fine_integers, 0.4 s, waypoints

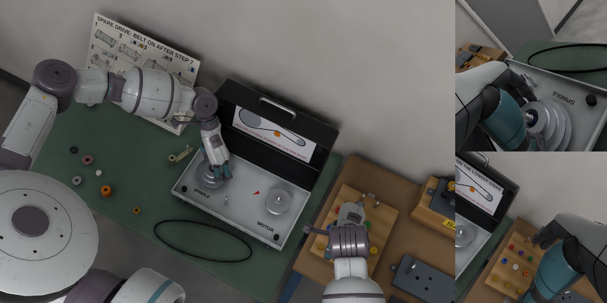R 520 -473 1116, 0 0 -100, 100 0 0, 119, tips 21 -14 152, 30 130 154, 6 130 155. L 630 -29 890, 0 0 -100, 50 87 0, 60, tips 22 -19 153, 34 -97 155, 9 -101 155. Base. Camera -144 -411 2537, 45 20 -87, 48 -88 5
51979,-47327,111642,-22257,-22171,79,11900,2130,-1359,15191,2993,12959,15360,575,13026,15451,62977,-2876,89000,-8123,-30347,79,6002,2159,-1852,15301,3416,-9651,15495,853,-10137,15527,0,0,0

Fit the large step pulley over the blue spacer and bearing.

52028,-47344,111584,-22252,-22166,88,11900,2125,-1353,15192,2996,12954,15362,572,13023,15453,62965,-2868,88831,-8133,-30354,25,7439,2075,-912,15300,3316,-10451,15395,953,-10436,15427,11,-2,2
